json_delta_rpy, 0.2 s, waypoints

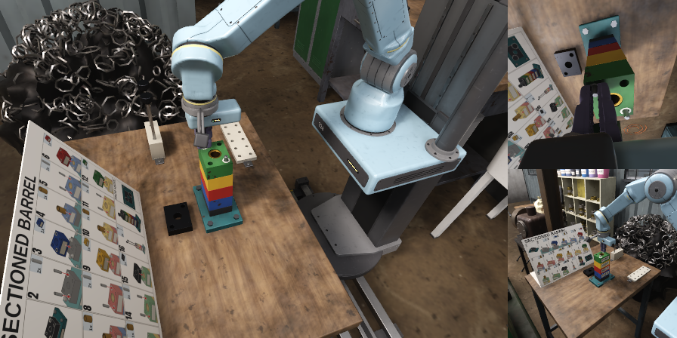R 593 99 198, 1 0 -100, -100 2 -1, 6. Base. Camera 707 621 667, -29 -63 -72, -93 35 7

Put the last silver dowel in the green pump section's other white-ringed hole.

{"arm": {"position": {"x": 0.0, "y": 0.0, "z": -0.8}, "rotation": {"roll": 0.2, "pitch": 0.0, "yaw": 0.4}, "grip": 0.19}, "base": {"forward": 0.1, "left": 0.8, "turn_left": 0.0}}
